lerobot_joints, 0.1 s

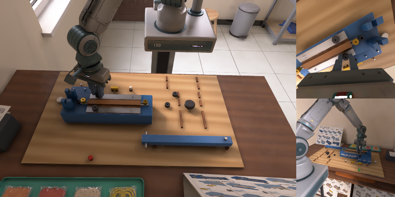R joints 19 41 -20 97 18 45 -25, 507 -299 98, 0 0 -100, -39 -92 0, 21. Torso joints 530. Base. Camera 978 -125 646, -63 2 -77, 0 100 3
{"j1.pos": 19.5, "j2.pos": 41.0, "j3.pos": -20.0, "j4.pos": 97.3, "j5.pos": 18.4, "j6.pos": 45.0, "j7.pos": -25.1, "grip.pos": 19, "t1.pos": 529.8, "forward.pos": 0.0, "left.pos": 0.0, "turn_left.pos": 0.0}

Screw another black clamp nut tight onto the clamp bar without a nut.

{"j1.pos": 14.6, "j2.pos": 42.4, "j3.pos": -27.0, "j4.pos": 97.3, "j5.pos": 24.9, "j6.pos": 46.4, "j7.pos": -0.6, "grip.pos": 10, "t1.pos": 529.8, "forward.pos": -0.1, "left.pos": 0.0, "turn_left.pos": 0.0}
